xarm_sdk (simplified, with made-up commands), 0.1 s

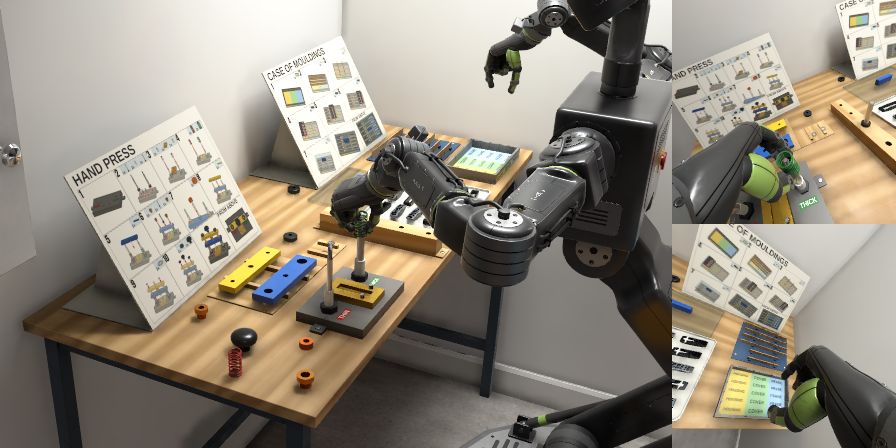R 342 -420 232, 0 1 -100, 94 -34 0, 27, tips 15 18 125, 15 75 126, 7 44 74, -10 40 66, -21 39 60. L 398 260 135, 4 -32 -95, -100 -1 -3, 18, tips 15 -30 124, 24 -65 125, 6 -62 125, -10 -43 56, -22 -42 51. Base. Camera -184 1580 828, 39 -81 -43, -90 -44 2
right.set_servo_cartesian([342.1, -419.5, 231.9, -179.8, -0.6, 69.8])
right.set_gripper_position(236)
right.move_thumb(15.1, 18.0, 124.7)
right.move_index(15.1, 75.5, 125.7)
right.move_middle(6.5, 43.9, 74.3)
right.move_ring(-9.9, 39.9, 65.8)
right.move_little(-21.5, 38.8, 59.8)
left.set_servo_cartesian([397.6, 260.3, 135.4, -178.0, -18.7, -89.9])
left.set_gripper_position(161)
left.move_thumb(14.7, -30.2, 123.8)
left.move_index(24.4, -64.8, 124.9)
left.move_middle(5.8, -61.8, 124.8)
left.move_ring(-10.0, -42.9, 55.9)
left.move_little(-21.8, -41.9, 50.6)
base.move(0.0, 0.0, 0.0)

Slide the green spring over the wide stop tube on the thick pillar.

right.set_servo_cartesian([342.2, -419.4, 231.9, -179.7, -0.6, 69.8])
right.set_gripper_position(239)
right.move_thumb(15.7, 17.9, 124.5)
right.move_index(15.0, 75.8, 125.6)
right.move_middle(5.7, 43.9, 73.7)
right.move_ring(-10.1, 40.0, 65.1)
right.move_little(-20.9, 38.8, 59.1)
left.set_servo_cartesian([397.5, 261.0, 114.0, -178.0, -18.7, -89.9])
left.set_gripper_position(28)
left.move_thumb(16.3, -38.9, 121.5)
left.move_index(22.4, -58.8, 122.9)
left.move_middle(6.5, -58.0, 123.3)
left.move_ring(-10.3, -42.3, 56.2)
left.move_little(-21.1, -41.1, 51.3)
base.move(0.1, 0.0, 0.0)
